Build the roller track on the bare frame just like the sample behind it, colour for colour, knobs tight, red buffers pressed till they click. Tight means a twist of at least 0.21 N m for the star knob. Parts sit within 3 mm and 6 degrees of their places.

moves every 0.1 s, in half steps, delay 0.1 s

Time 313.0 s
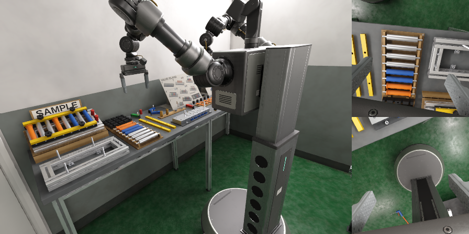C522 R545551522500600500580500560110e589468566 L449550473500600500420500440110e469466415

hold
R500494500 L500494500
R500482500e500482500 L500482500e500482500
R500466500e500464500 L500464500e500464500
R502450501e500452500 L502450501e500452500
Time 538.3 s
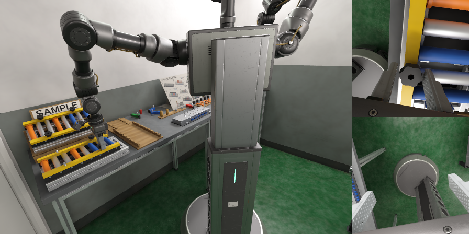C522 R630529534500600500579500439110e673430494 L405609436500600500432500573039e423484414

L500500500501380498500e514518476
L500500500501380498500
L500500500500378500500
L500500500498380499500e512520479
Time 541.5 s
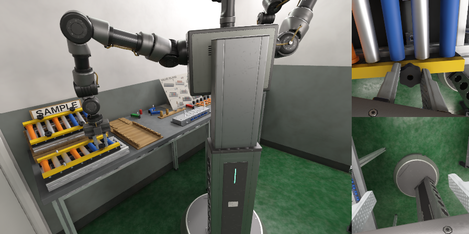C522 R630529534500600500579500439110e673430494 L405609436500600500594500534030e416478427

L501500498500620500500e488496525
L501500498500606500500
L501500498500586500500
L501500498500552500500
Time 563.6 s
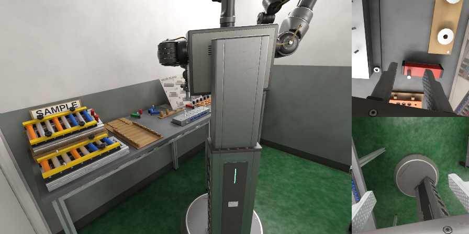C522 R630529534500600500579500439110e673429494 L522611612500600500442500582039e490519565

hold
B502500495
B508500482
L502500501 B516499464
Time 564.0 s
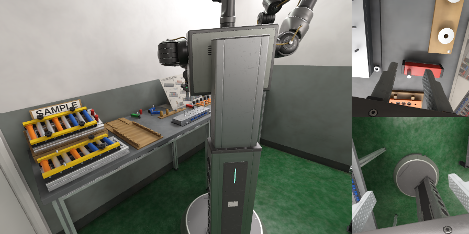C522 R630529534500600500579500438110e673429494 L523611612500600500442500582039e490519565

L505502503 B524499446
L509502504 B529498434
R508502503 B532498427
L504500501500502500500 B532497425
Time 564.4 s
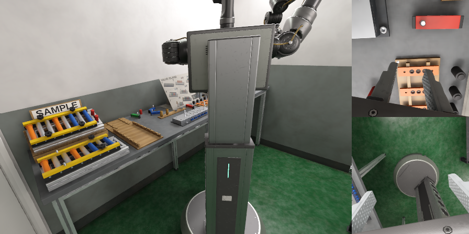C522 R642529533500600500569500428110e677429488 L548611626500600500455500589039e505519582

B530498431
B526498440
B519498455
L496500499 B511499473
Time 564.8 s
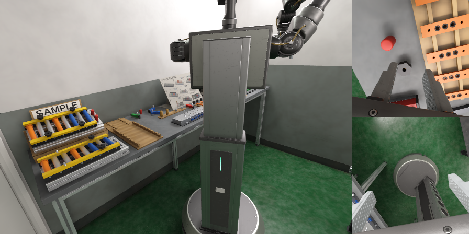C522 R656529528500600500555500416110e683430477 L580611637500600500473500596039e532519602

R496498499
R492498497 L492496497
hold
hold
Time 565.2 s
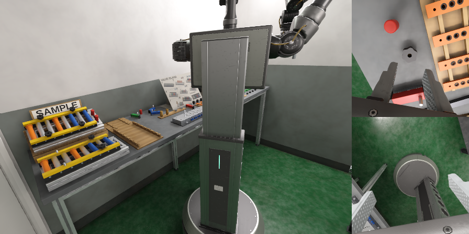C522 R658529527500600500552500415110e683430474 L585611638500600500476500597039e539519606

hold
hold
L500500500
hold
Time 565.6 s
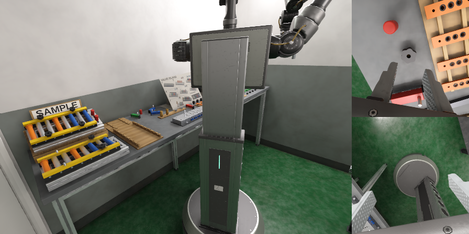C522 R658529527500600500552500415110e683430474 L585611638500600500476500597039e538519606

hold
hold
L501514498500498500500
L501532498500496500500
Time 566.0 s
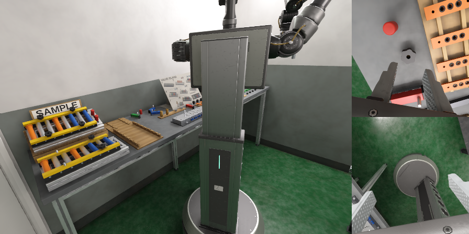C522 R657529527500600500552500415110e683430474 L585611638500600500475500597039e538519606

L502554497500494500500
L502566497500494500500
L502566497500496500500
L501554498
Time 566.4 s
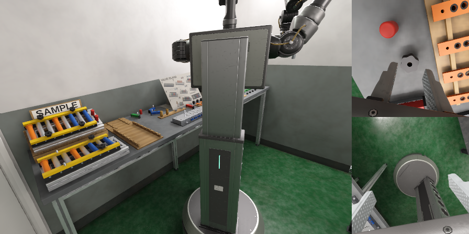C522 R657529527500600500552500415110e683430474 L585622638500600500472500596039e541526604

L501538498500498500500
L500526500
L500514500
hold
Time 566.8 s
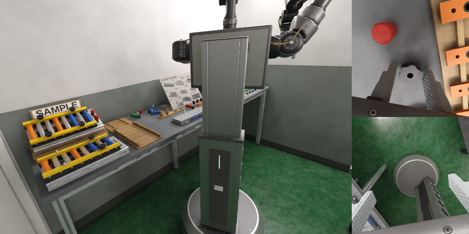C522 R658529527500600500552500415110e683429474 L585629638500600499471501596039e545532601

hold
L499500502500500500461
hold
hold
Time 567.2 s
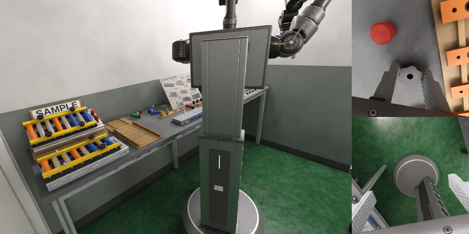C522 R657529527500600500552500415110e683430474 L585629638500600500471500596030e545533601

hold
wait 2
L500478500
L498452499
L498414499500496500500
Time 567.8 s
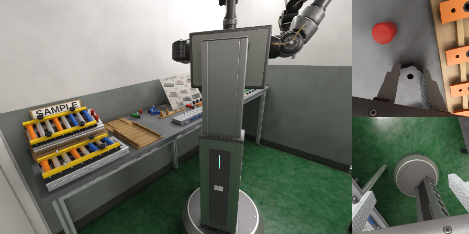C522 R658529527500600500552500415110e683430474 L585627638500600500471500596030e545532601

L488398492500492500500e453424533
L454416476500486500500e414430538
L413452453500480500500e378442538
L385482439498476499500e354468529
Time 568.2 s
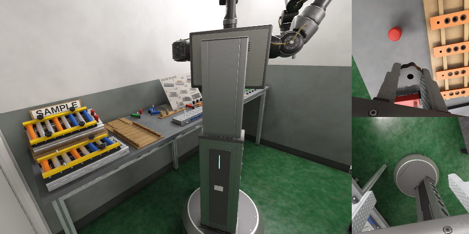C522 R658529527500600500552500415110e683429474 L580610635500600501464499593030e533519608

L376492433497476501500e359486515
L377498431497476501500e367500504
L381498433497476501500e374502494
L381502433497476501500e375502485
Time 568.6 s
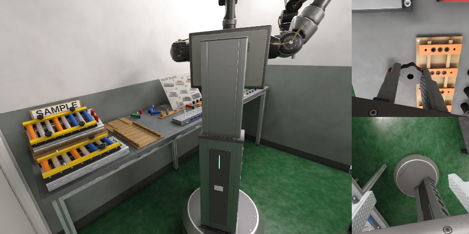C522 R657529527500600500552500415110e683430474 L556608622500600501449499586030e505515611

L379502432500476500500e378500477
L379502432500478500500e379502468
L378502434497478501500e380506460
L380500435497478501500e381504451
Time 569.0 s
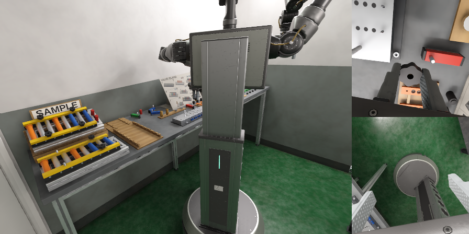C522 R657529527500600500552500415110e683430474 L532608609500600501436499577030e480515607

L381498436499476502500e384498443
L379494440500476500500e381492429
L380492442500478500500
L377488443500478500500
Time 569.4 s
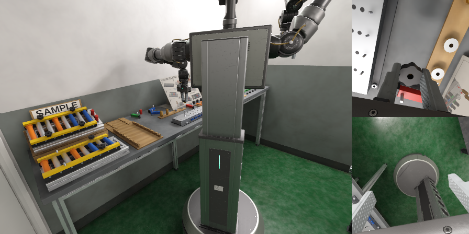C522 R658529527500600500552500415110e683429474 L508608596500600500424500565030e456515595

L379484447499478502500
L388482455499478502500
L399480463500480500500
L417482470500484500500
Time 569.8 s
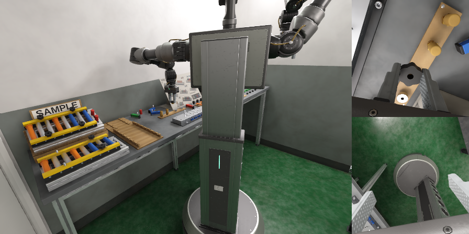C522 R657529527500600500552500415110e683430474 L484605586500600500415500553030e433513574

L434484477500488500500
L451486486499492502500
L467490492499494502500
L483494496
